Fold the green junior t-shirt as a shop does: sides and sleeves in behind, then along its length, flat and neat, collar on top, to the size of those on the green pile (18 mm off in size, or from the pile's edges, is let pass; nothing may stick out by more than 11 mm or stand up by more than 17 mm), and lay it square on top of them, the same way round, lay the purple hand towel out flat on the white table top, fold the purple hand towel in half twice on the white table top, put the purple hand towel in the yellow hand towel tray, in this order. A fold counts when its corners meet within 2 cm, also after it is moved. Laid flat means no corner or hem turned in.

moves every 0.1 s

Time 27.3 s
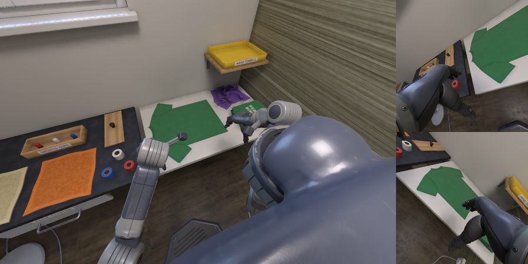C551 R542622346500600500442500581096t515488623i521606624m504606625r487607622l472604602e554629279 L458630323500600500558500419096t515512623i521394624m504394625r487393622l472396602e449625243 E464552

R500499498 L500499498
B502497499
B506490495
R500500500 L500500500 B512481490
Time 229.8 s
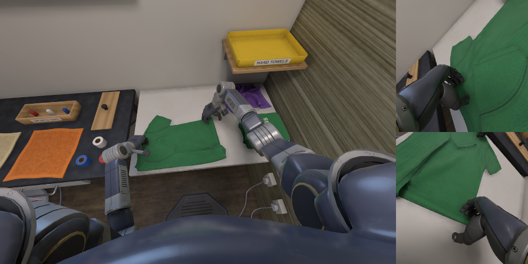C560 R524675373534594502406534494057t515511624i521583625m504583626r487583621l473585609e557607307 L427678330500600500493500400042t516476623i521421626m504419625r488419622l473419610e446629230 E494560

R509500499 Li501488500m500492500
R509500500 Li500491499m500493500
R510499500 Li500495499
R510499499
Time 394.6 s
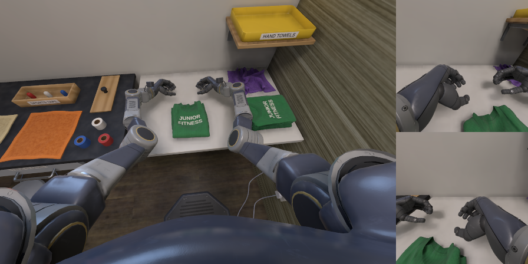C560 R501645407421561503490483598029t515525625i521569626m504569625r488569622l473571609e540608305 L465645405577561519510517402028t515475624i521431625m504431625r488431621l473428609e453601300 E494560

hold
R499499498
hold
R500499498
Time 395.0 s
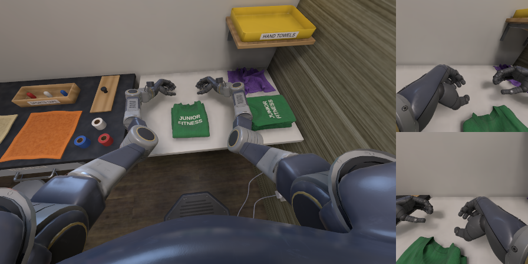C560 R501645407421561503490483598029t515525625i521569626m504569625r488569622l473571609e540608304 L465645405577561519510517402028t515475624i521431625m504431625r488431621l473428609e454601300 E494560

hold
R501497498500498499500 L499497498500502502500
R503495498500496496500 L497495497499504504500
R505494498500495494500 L496494496499505506500
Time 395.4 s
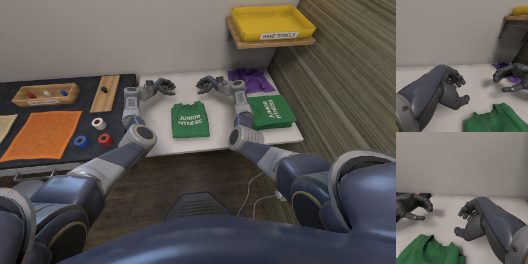C560 R502644407423564499485483597029t515525625i521569626m504569625r488569622l473571609e540607305 L464644405575564515506517402028t515475624i521431625m504431625r488431621l473428609e453600301 E494560

R506494498500493493500 L495494495499507507500
R506493497501492492500 L495494495498508508500
R506493496501491491500 L495493495498509509500
R505493496500491490500 L496493493498510510500
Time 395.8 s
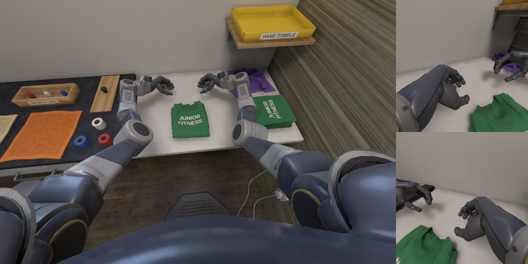C560 R505642406433573491471485595029t515525625i521569626m504569625r488569622l473571609e543604309 L462642402568573504491514401028t515475624i521431625m504431625r488431621l473428609e450598303 E494560

R505494495500490489500 L496493493498510510500
R504494494500489489500 L498494492498510510500
R503495493500489489500 L499495492498511511500
R502496492501488488500 L500496491499512512500
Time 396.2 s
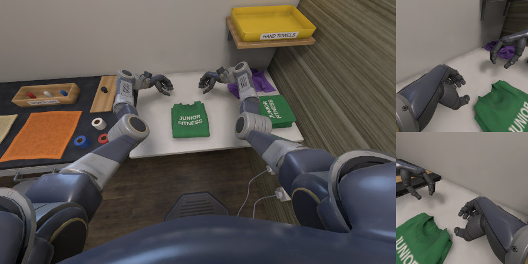C560 R507641403449584481454492588029t515525625i521569626m504569625r488569622l473571609e545598313 L460641399554584492473508404028t515475624i521431625m504431625r488431621l473428609e447594305 E494560

R500497491502488488500 L501497490500512512500
R499497491503488489500 L503498489501513512500
R498499489504487490500 L504498489502513511500
R498499488505487490500 L504499488502513510500
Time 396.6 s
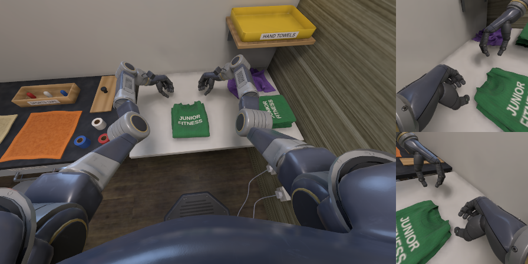C560 R508641399467592477437497577029t515525625i521569626m504569625r488569622l473571609e545596315 L461641395536592485454503411028t515475624i521431625m504431625r488431621l473428609e448592306 E494560

R498500488505487490500 L505501487502513510500
R497501488505487491500 L505501487503512510500
R497501488504488491500 L506502487503512510500
R497502487504489491500 L506502488502511510500
